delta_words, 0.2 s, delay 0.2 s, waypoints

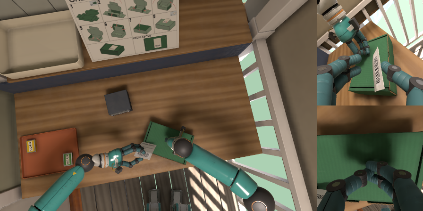R 83 995 -36, -8 99 6, 95 10 -30, 0, tips 0 -1 143, 12 1 145, -12 1 145. L -71 904 -91, 90 42 9, -18 56 -81, 32, tips 0 26 145, 12 -23 146, -12 -23 147. Base. Camera 1089, 1 99 14, 100 -1 0

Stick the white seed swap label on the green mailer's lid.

R left 1 down 17 near 3 tipaway 0t500517490i500485492m500487493 L left 3 down 1 away 2 tipaway 0 open 1t500500501i500500500m500500500 B500500500
